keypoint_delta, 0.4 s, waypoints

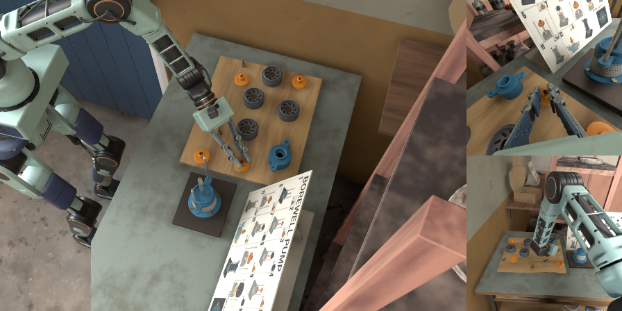R -3 1207 593, 50 57 -65, -79 1 -61, 18. Base. Camera 2054, -2 89 45, 100 2 0

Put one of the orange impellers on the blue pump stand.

R520349499425499448421499479 B500500500
